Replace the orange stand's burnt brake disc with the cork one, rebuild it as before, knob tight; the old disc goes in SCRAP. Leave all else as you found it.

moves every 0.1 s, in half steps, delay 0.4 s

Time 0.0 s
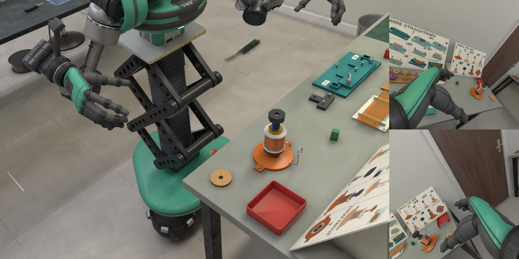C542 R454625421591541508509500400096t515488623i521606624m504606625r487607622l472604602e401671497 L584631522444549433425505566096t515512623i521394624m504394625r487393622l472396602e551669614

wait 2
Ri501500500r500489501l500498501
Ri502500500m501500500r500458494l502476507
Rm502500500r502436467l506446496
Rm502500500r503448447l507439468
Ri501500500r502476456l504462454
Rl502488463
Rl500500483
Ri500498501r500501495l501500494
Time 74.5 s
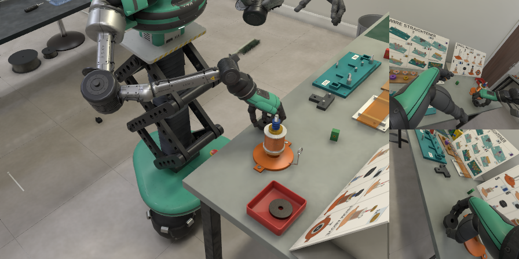C542 R541684461500600500600500497034t515521624i524571625m507569625r490541558l479540553e433643454 L584631522444549433425505566096t515512623i521394624m504394625r487393622l472396602e551669614

R504408461500522500500i499490498e518462485
R504410455499522502500
R507416447499524502500
R506436436500524500500
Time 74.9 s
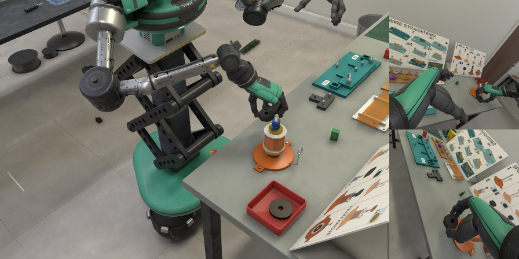C542 R541672458500600500600500491034t515521624i524571626m506570626r490542556l478541551e434640452 L584631522444549433425505566096t515512623i521394624m504394625r487393622l472396602e551669614

R508458426500522500500
R507480434500516500500
R505494451500512500500
R501500475
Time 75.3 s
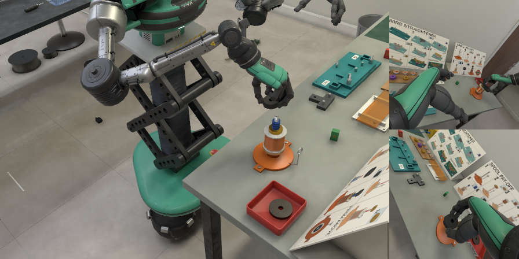C542 R541655450500600500597500476034t515521624i524571626m506570626r490543556l478542551e438632449 L584631522444549433425505566096t515512623i521394624m504394625r487393622l472396602e551669614

R501498492t501516497
R500498500
hold
hold
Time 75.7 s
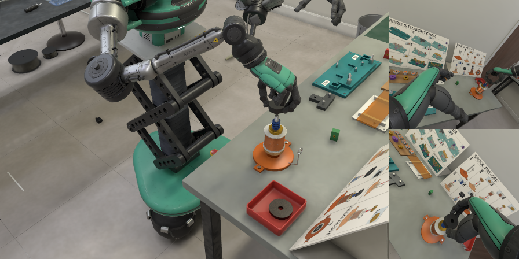C542 R543648435500600501592501462034t515521624i524571626m506570626r490543556l478542550e441629448 L584631522444549433425505566096t515512623i521394624m504394625r487393622l472396602e551669614

R500506500
R497512501i499491498m500494498
R497516501t501516497
R500516500
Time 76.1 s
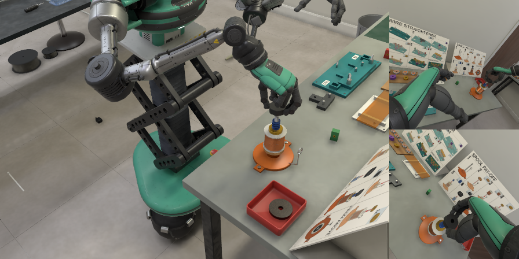C542 R543647434500600500592500461034t515521624i524571626m506569626r490543556l478542550e441629448 L584631522444549433425505566096t515512623i521394624m504394625r487393622l472396602e551669614

R500516500
R499516502500508500500
R499510502500546500500
R499504502499588502500
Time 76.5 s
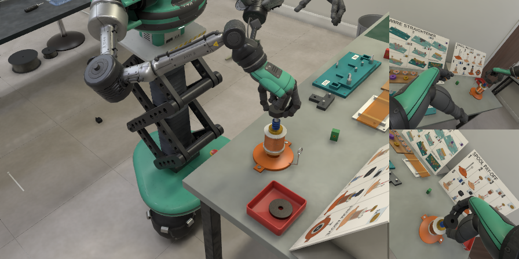C542 R543650434500600500592500461034t515521624i524571626m506569626r490543556l478542550e441630448 L584631522444549433425505566096t515512623i521394624m504394625r487393622l472396602e551669614

R500504500499610502500t502517496i499490498m500492497e559498509
R500502500500608500500t503519496i499489498m500491497
R500502500498570499500t504521495i499488497m500490497
hold
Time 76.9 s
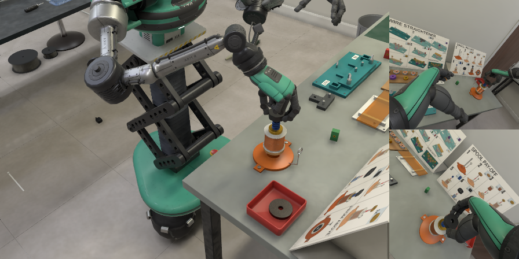C542 R543652434500600500586500449034t514521624i524571626m506570626r490543556l478542550e441631449 L584631522444549433425505566096t515512623i521394624m504394625r487393622l472396602e551669614

Ri498489497
Rt505520495m500491497
Rt503515497i498492498m500493498
Rt501505499i500497499m500498499
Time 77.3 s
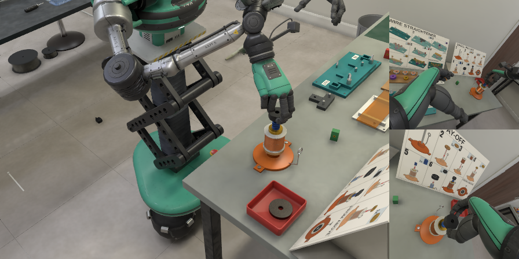C542 R543652434501600500537500407034t513521624i524570626m506570625r490543556l478542550e452631451 L584631522444549433425505566096t515512623i521394624m504394625r487393622l472396602e551669614

Rt499500500i501500500m500501500
Rt499499500i501501500m500501500
Rt500499500i500502500m500502500
Rt500498500i500503500m500503500
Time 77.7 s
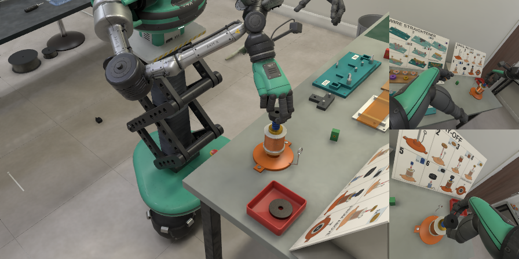C542 R543652434500600500533500406035t514520624i524571625m506570625r490543556l478542550e453631451 L584631522444549433425505566096t515512623i521394624m504394625r487393622l472396602e551669614

Rt500495500i500506500m500507500r500499501l500499501
Rt501491500i500509500m500510500r500499502l501497503
Rt501494500i499507500r500498506l500499504
Rt501498500m500504500r500499504l501499503
Rl501500506
Rr501498503l501499504
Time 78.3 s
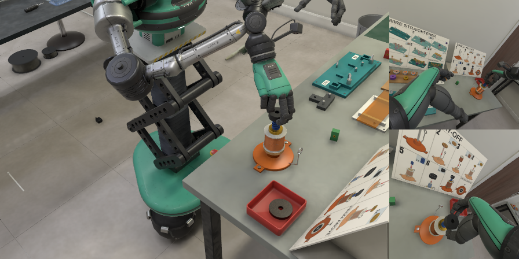C542 R543653434500600500533500406040t514518624i525573625m506573625r490543556l478542551e453631451 L584631522444549433425505566096t515512623i521394624m504394625r487393622l472396602e551669614

R503498499r500498503l500500504
R517498489r500499503l500500502
R532496478
R532498471r500501501
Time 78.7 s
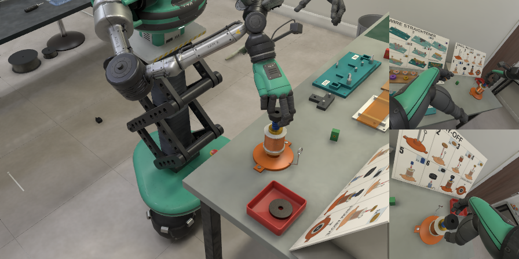C542 R543653434500600500533500406054t515512624i524581625m506581625r490541561l479539555e453631451 L584631522444549433425505566096t515512623i521394624m504394625r487393622l472396602e551669614

R527498467r500501501
R515500461500502500500t501510500r500501501
R503500456t499514500r500500501
R490500458t494516500r500500501
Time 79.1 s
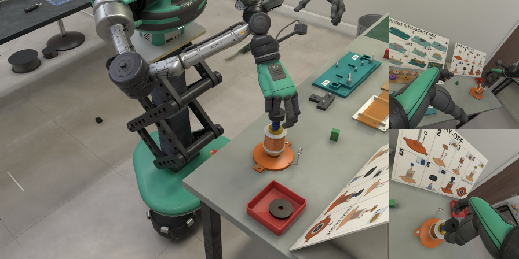C542 R546652432500600500533500406058t514508624i524581625m506581625r490539564l478539559e456630452 L584631522444549433425505566096t515512623i521394624m504394625r487393622l472396602e551669614

R476500466t491514500
R465502481t489508499
R462502499t489501499
R468502516t491496500e467502490
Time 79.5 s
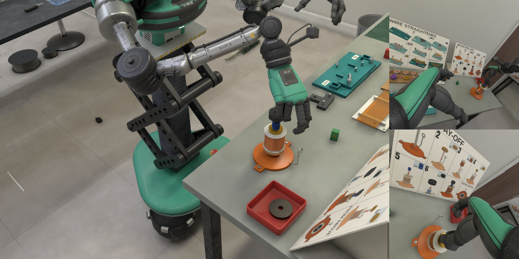C542 R550652426500600500532500405061t523505624i524581625m506581625r490540565l478539560e460629452 L585631522444549433425505566096t515512623i521394624m504394625r487393622l472396602e551669614

R474502529t493492501
R484502537t498490501
R496502541t502487501
R508502537t504487501
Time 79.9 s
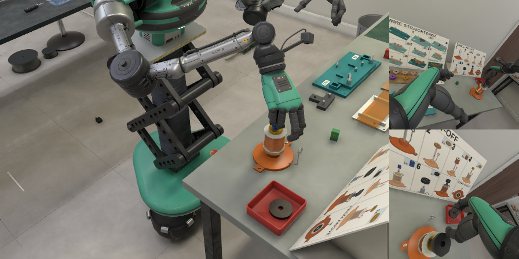C542 R545652421500600500532500405042t516524623i524581625m506581625r490540566l478539560e455629451 L584631521444549433425505566096t515512623i521394624m504394625r487393622l472396602e551669613

R521500531t507489501
R528500517t510493501
R532498501t511497501
R530500483t509501501
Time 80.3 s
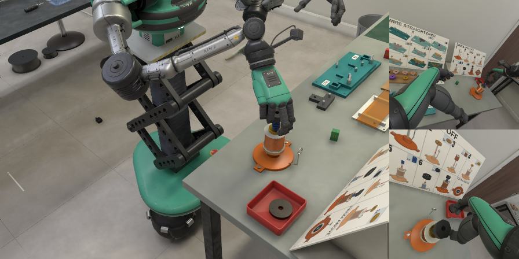C542 R541653427500600500532500405047t505519623i524581625m506581625r490540566l478539560e451630450 L584631521444549433425505566096t515512623i521394624m504394625r487393622l472396602e551669613

R525500473t507505501
R515500465t504509500
R504500461t500512500
R490500462t497514500
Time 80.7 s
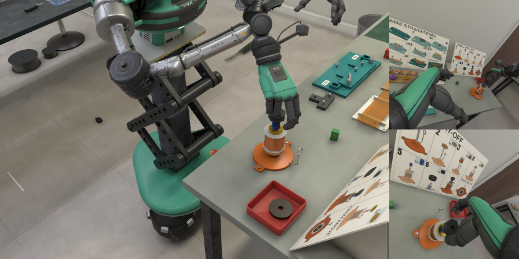C542 R546653431500600500533500405062t512504624i524581625m506581625r490540566l478539560e456630452 L584631522444549433425505566096t515512623i521394624m504394625r487393622l472396602e551669614

R479500469t495512500
R468500482t493509500
R463502497t490504500
R465502515t488498500
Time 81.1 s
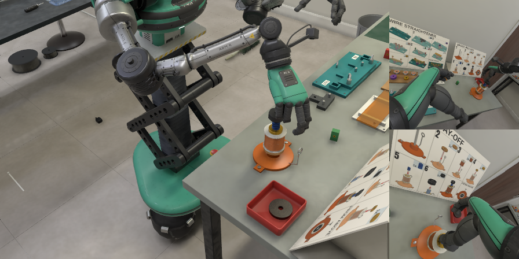C542 R550653425500600500533500405061t524505624i524581625m506581625r490540566l478539560e460629452 L585631522444549433425505566096t515512623i521394624m504394625r487393622l472396602e551669614

R471502528t486492501
R482504538t488487501e481502495
R494504545t494482502
R508502541t500482501
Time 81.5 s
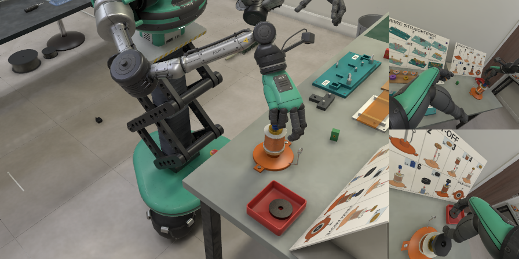C542 R545652421500600500532500405043t524523623i524581625m506581625r490540566l478539560e455629451 L585631522444549433425505566096t515512623i521394624m504394625r487393622l472396602e551669613

R520502533t504485501
R526500516t507491500
R529500502t509496501
R526500486t509500501
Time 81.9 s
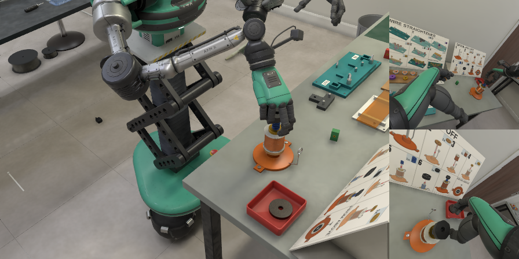C542 R541653427500600500532500405046t505520623i524581625m506581625r490540566l478539560e451630450 L584631521444549433425505566096t515512623i521394624m504394625r487393622l472396602e551670613

R522500474t508504501
R515500465t506509501
R506500460t502514500
R491500460t497516500
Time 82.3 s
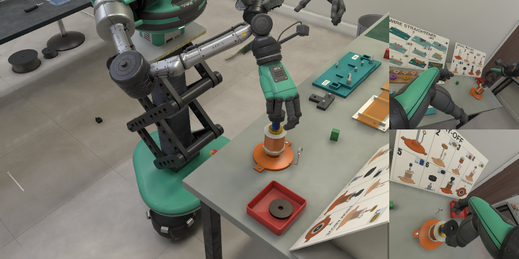C542 R546653431500600500533500405063t510503624i524581625m506581625r490540566l478539560e456630451 L585631522444549433425505566096t515512623i521394624m504394625r487393622l472396602e551670614

R478502466t495516500
R465502479t490512500
R461504496t487507500
R465504515t488500500
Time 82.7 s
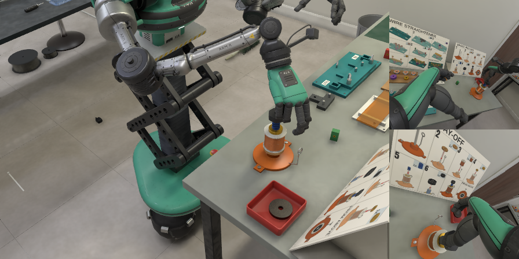C542 R550653426500600500533500405066t524501624i524581625m506581625r490540566l478539560e460629452 L585631522444549433425505566096t515512623i521394624m504394625r487393622l472396602e551670614

R470504529t489494500
R482504538t492488501
R495504543t496484501
R509502540t501483502
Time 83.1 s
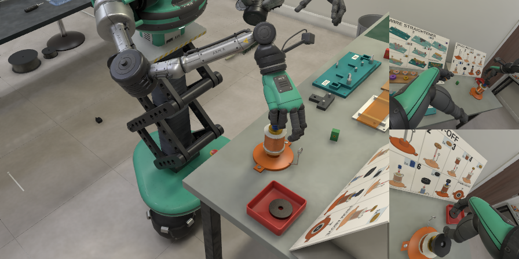C542 R545653421500600500532500405043t521523623i524581625m506581625r490540566l478539560e455629451 L585631522444549433425505566096t515512623i521394624m504394625r487393622l472396602e552670613

R519500535t505485501
R527500519t508491501e521492506
R531500503t511496501
R527500484t509500501
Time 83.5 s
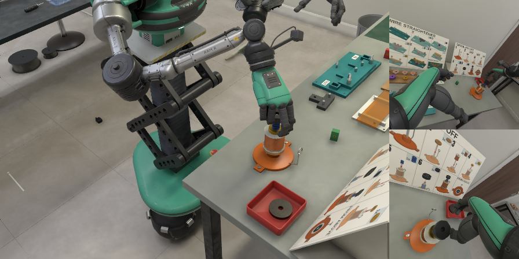C542 R541653427500600500532500405045t505521623i524581625m506581625r490540566l478539560e451631450 L584631521444549433425505566096t515512623i521394624m504394625r487393622l472396602e551670613

R522502474t509505501
R515500465t506509501
R506500460t502513501
R491500460t498516500
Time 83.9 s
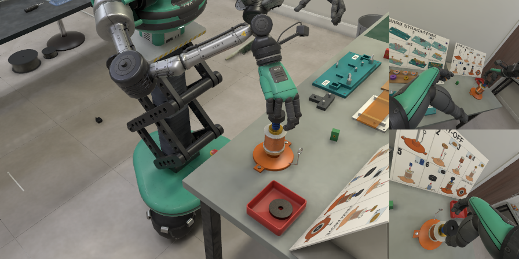C542 R546653431500600500533500405063t509503624i524581625m506581625r490540566l478539560e456630452 L585630522444549433425505566096t515512623i521394624m504394625r487393622l472396602e551669614

R478502468t496515500
R466502481t490512499
R461502496t488506500
R465502515t489499500
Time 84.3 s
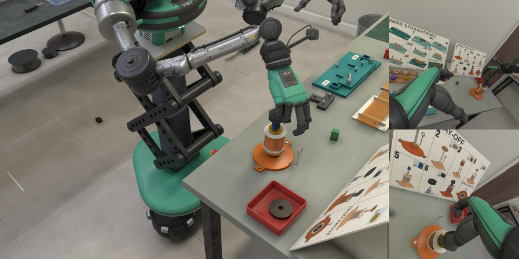C542 R550653426500600500533501405065t524502624i524581625m506581625r490540566l478539560e460629452 L585631522444549433425505566096t515512623i521394624m504394625r487393622l472396602e551669614

R472504530t489493501
R482504538t492488501
R492504546t496483502
R502502552t502481502
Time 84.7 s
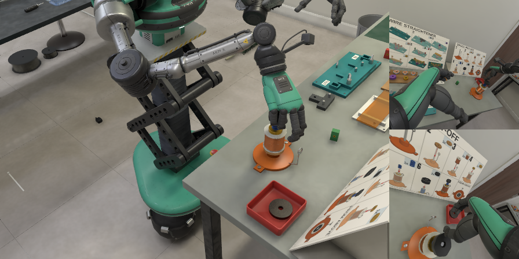C542 R545653421500600500532500405043t521523623i524581625m506581625r490540566l478539560e455629451 L585631522444549433425505566096t515512623i521394624m504394625r487393622l472396602e551669614

R510502553t505484501
R508500535t508490500
Rt505501500
Rt504505500
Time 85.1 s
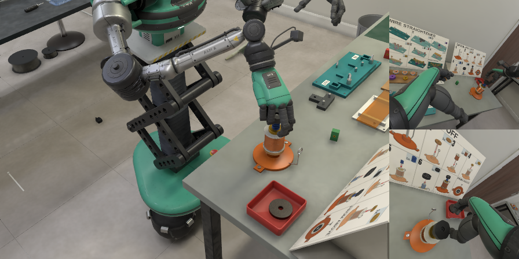C542 R541653427500600500532500405045t505522623i524581625m506581625r490540566l478539560e451631450 L584631521444549433425505566096t515512623i521394624m504394625r487393622l472396602e551669613

hold
hold
hold
R517500487e511490500
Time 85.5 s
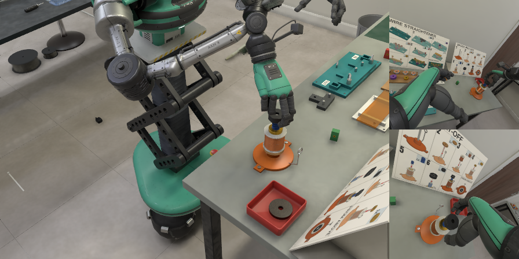C542 R543653435500600500532500405060t513506624i524581625m506581625r490540566l478539560e453632451 L585631522444549433425505566096t515512623i521394624m504394625r487393622l472396602e551669614

R532502476t500501500
R534500470
R527500467
R516500461t501510501
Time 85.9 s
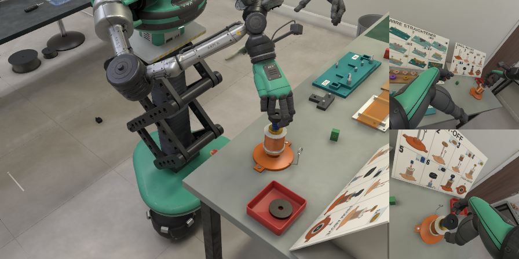C542 R543653434500600500532500405055t515511624i524581625m506581625r490540566l478539560e453632451 L584631522444549433425505566096t515512623i521394624m504394625r487393622l472396602e551669614

R503500456t498513500
R488500457t495515500
R475502463t491513500
R458502470t489508500
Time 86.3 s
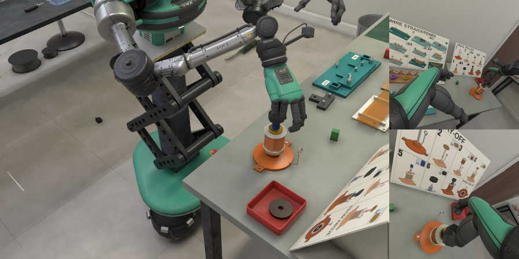C542 R549654429500600501533501406064t517502624i524581625m506581625r490540566l478539560e459630452 L584631522444549433425505566096t515512623i521394624m504394625r487393622l472396602e551669614

R448502479t488501500
R449500505t493498500
R458500533t500494500
R477500551t503493500e476504495
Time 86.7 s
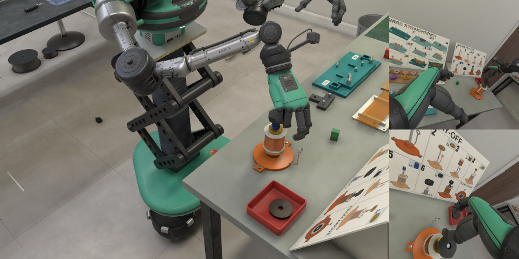C542 R549653422500600500532500405048t523518624i524581625m506581625r490540566l478539560e458629452 L585631522444549433425504566096t515512623i521394624m504394625r487393622l472396602e551669614

R496498558
R519498554t502497500
R531500543
R525500524
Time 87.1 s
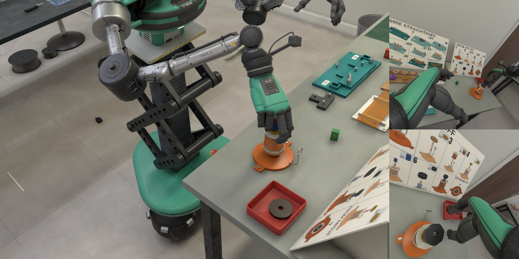C542 R538654423500600500532500405048t511518624i524581625m506581625r490540566l478539560e448631450 L584631522444549433425505566096t515512623i521394624m504394625r487393622l472396602e551669614

hold
hold
hold
hold
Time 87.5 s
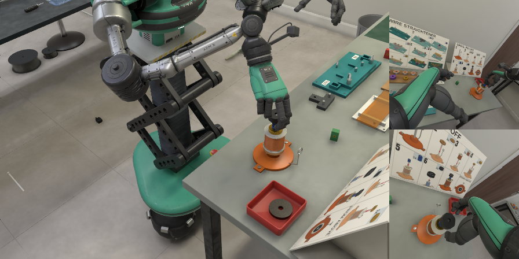C542 R541654433500600500532500405054t515513624i524581625m506581625r490540566l478539560e452631451 L584631522444549433425505566096t515512623i521394624m504394625r487393622l472396602e551669614

R501500503500454500500
R501500503500410500500
R496498499500392500500
R496498499501392498500e444490490
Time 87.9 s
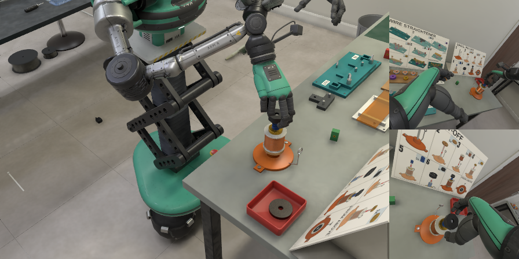C542 R542654434500600500532500405054t515513624i524581625m506581625r490540566l478539560e453631451 L584631522444549433425505566096t515512623i521394624m504394625r487393622l472396602e551669614

R499498497501392498500
R501496498501398498500
R501498498501434496500
hold
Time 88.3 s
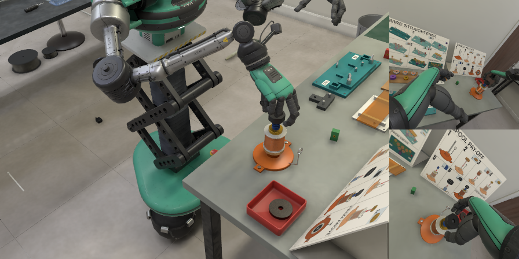C542 R543654435499600500568501427054t515513624i524581625m506581625r490540566l478539560e443632449 L585631522444549433425505566096t515512623i521394624m504394625r487393622l472396602e551669614

R498498499501496498500
Rt500503500i500497500m500497500
Rt500509500i500492500m500491500
Rt500512500i500488500m500488500
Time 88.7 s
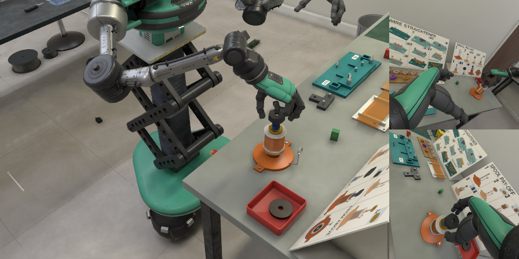C542 R543654434500600500600500495054t515513624i524581625m506581625r490540566l478539560e440630449 L585631522444549433425505566096t515512623i521394624m504394625r487393622l472396602e551669614

Rt500504500i500498500m500498500
Rt501513497i499494499m500495498r500500498l500500498
Rt502525493i499489497m499489496r500500497l501500497
R500500500500506500500t503532489i498484496m499485494
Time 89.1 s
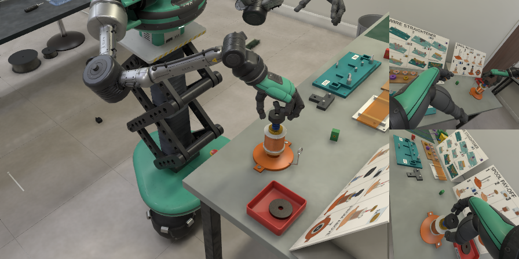C542 R543654434500600500600500497048t515515624i524578625m506578625r490540566l478539560e440630449 L584631522444549433425505566096t515512623i521394624m504394625r487393622l472396602e551669614

R500500500499540502500t503529490r500500497l501501497
R500500500499576502500t503532489i498483496m500484495r500500497
R500498500500594500500l500500498
R500498500500596500500t504531489r500500497l500500498
